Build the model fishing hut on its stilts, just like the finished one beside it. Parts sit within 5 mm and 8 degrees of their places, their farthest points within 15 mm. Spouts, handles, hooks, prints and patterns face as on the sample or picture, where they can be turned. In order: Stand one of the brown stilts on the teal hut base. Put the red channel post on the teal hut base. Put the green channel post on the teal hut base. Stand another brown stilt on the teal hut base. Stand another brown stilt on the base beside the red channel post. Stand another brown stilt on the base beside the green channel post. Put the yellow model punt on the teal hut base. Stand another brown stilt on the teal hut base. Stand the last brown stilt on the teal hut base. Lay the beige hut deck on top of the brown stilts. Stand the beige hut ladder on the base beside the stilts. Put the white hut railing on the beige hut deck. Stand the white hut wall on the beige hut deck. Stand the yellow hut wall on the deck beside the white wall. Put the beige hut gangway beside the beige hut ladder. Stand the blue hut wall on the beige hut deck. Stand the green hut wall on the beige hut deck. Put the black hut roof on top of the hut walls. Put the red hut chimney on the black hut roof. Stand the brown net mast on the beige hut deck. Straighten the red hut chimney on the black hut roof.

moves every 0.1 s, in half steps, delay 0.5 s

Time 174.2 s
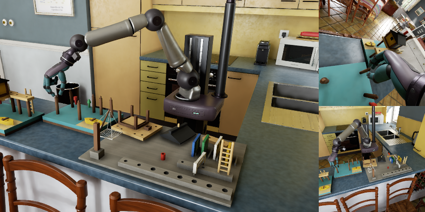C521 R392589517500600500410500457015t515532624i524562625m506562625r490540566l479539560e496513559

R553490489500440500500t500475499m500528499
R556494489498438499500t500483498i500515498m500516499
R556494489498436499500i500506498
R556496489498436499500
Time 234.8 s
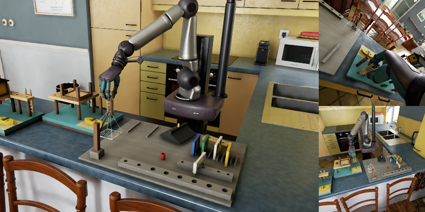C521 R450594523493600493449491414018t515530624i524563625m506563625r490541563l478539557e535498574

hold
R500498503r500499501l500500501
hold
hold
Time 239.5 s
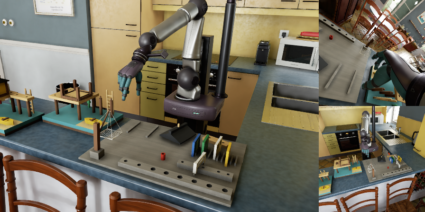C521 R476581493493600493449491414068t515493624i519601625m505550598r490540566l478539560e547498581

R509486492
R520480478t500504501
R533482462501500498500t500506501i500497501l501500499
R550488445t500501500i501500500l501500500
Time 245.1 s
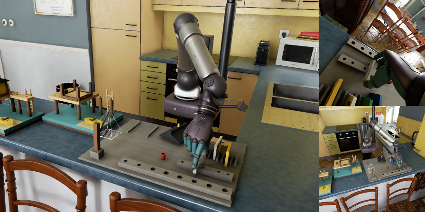C521 R537609424500600500449500414051t515503624i515593625m506544567r490540560l479539554e529515526

R455410564500518500500r500501499
R439410587501526498500
R423414605501532498500
R414422616500536500500
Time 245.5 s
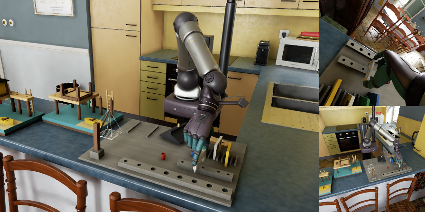C521 R537605425500600500449500414051t515503624i515593625m506544565r490541559l478541553e529514528

R406430622500540500500
R399436624500542500500
R395442623501542498500
R391446625503542500500
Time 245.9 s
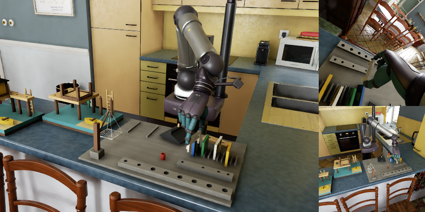C521 R531591433500600500441500419051t515503624i515593625m506545564r490542558l478541552e529507539

R389452624502542501500
R385456623502544501500
R382460620500544500500
R378464618500544500500
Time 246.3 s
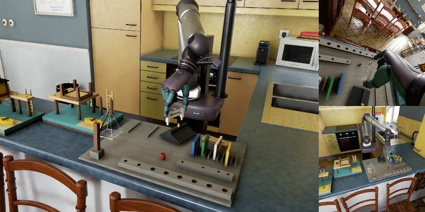C521 R516578453500600499425500434051t515503624i515593625m506545564r490542557l478541552e533500558

R377470616500544500500
R374474614502544501500
R371478611502544501500
R368482609502544501500
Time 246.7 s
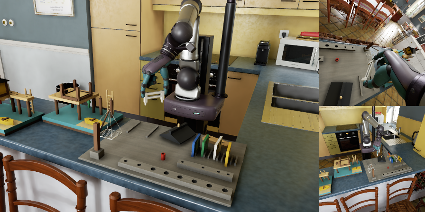C521 R497570473500600500411500455051t515503624i515593625m506545564r490542557l478541552e539498573

R365488606500544500500
R363494602500546500500
R362502599500546500500
R362510597502544501500
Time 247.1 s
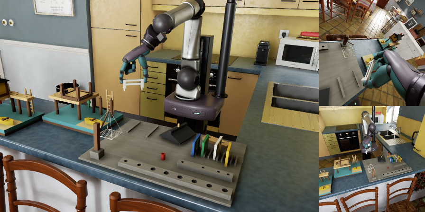C521 R476565493500600500402500479051t515503624i515593625m506545564r490542557l478541552e543498579

R364520591502542501500t499508500i501491501
R371532583502540501500e422514460
R388546571502534501500
R411558556499526502500
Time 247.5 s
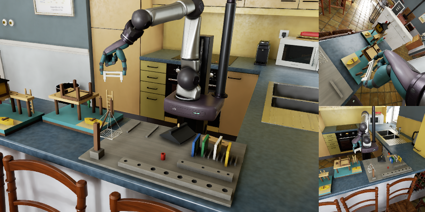C521 R450562513501600499400501509051t515503624i515593625m506545564r490542557l478541552e539498574

R437560539499518502500
R463556524499512502500
R481544513
R495530506
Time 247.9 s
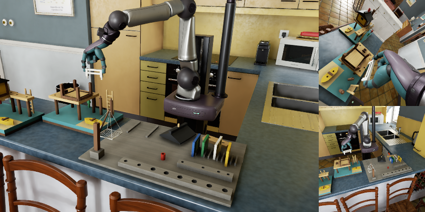C521 R430565526501600500405501530051t514502624i515593626m506545564r490542557l478541552e530499568

hold
R502506501
Rt501509501i500492501
R502500501
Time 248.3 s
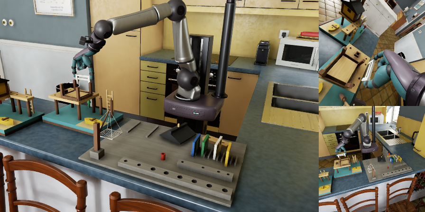C521 R417576534501600500410501543051t514502624i515593626m506545564r490542557l478541552e519502564

hold
hold
hold
hold
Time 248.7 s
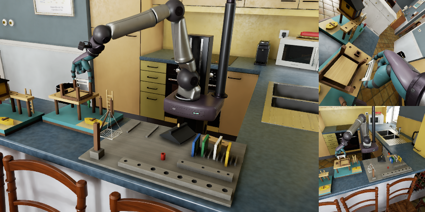C521 R416579534500600500410500543051t514502624i515593626m506545564r490542557l478541552e518502563

hold
R503498503
hold
hold
hold
Rt501508500
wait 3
